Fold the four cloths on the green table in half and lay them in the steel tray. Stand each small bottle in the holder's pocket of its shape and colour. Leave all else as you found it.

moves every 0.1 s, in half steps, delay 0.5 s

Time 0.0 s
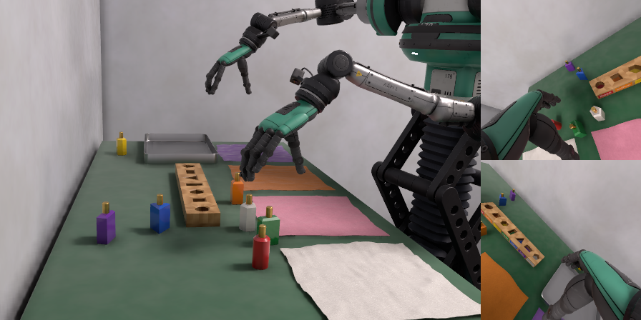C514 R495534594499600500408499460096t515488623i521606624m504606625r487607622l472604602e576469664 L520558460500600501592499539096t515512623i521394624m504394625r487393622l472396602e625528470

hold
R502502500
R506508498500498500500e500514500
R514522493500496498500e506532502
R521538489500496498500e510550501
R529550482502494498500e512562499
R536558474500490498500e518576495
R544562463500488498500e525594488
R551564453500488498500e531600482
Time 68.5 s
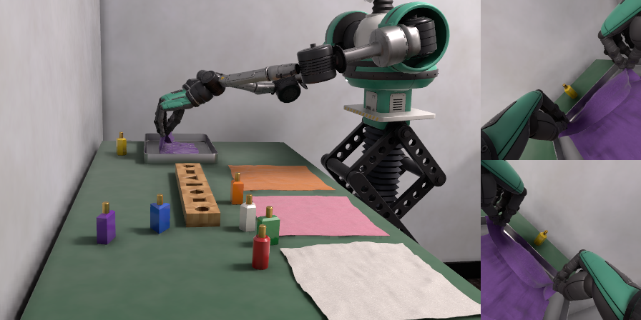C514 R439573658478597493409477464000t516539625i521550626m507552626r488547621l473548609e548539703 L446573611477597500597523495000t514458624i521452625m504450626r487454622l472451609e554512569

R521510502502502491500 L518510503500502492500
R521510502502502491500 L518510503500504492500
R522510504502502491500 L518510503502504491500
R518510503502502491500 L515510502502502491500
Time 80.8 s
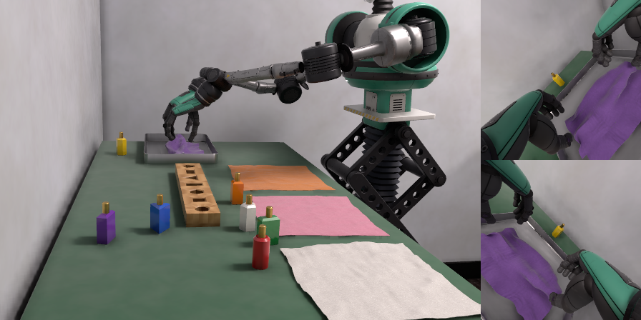C514 R451576658496600495411494455041t515519625i521575625m504575625r488575622l473577610e550541706 L459576611494600502599506490042t515482624i521425625m504425625r488424622l472422610e555511561

R500522500501496498500 L507522510501492498500
R500522500 L507522509501494498500
R500518500 L505522505
R500516500 L502518501
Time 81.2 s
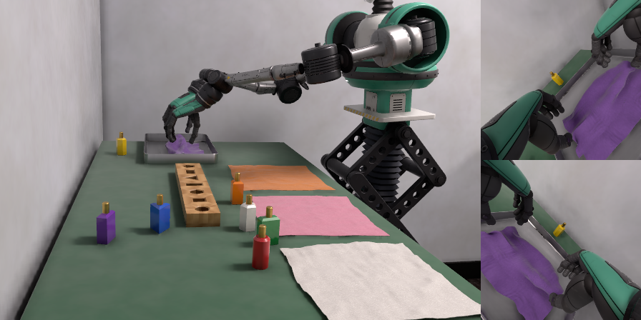C514 R451578658497600495411495454042t515518625i521576625m504575625r488576622l473578610e550541705 L460578612495600503600505492042t515482624i521425625m504425625r488424622l472422610e556512562

R500516500 L502518501
R500516500 L502518501
R502514499 L500516500
R500510500 L500512500
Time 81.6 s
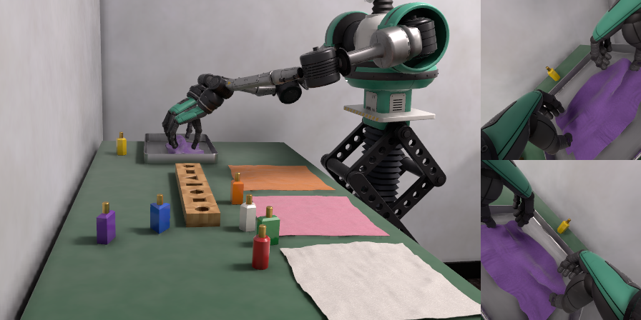C514 R451583658499600496412497452042t515518625i521576625m504575625r488576622l473578610e550541704 L462583614498600503600503498042t515482624i521425625m504425625r488424622l472422610e556515565

R501508502 L500508500
R500504500 L500504500
hold
hold
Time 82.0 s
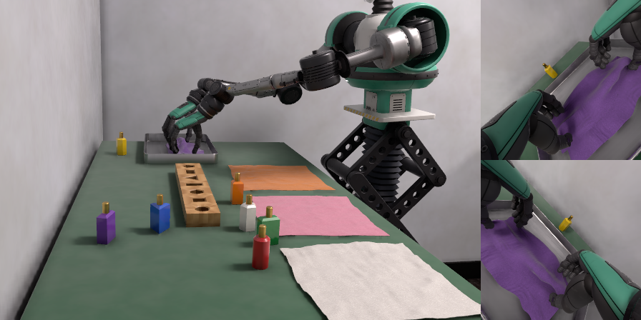C514 R451587658499600496412497452042t515518625i521576625m504575625r488576622l473578610e550541704 L462587615498600503600502498042t515482624i521425625m504425625r488424622l472422610e556516566

hold
Rt500507500i500495500m500495500r500495500l500497500 Lt500495500i500505500m500505500r500505500l501504500
hold
Rt500507500m500495500r500495500l500497500 L500500500t500495500i500505500m500505500r500505500l500504500
